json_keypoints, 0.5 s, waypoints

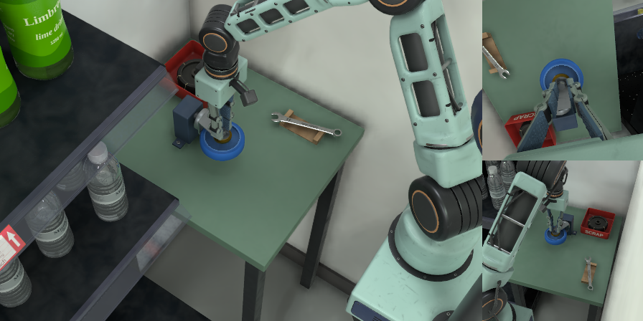R 513 -42 129, 0 0 -100, -1 100 0, 19. Camera 5 673 1287, 30 -47 -83, -83 -56 2
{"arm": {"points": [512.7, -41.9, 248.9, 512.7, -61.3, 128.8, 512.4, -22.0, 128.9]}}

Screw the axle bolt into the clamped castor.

{"arm": {"points": [512.9, -41.9, 248.2, 512.6, -55.3, 128.2, 512.4, -28.4, 128.3]}}
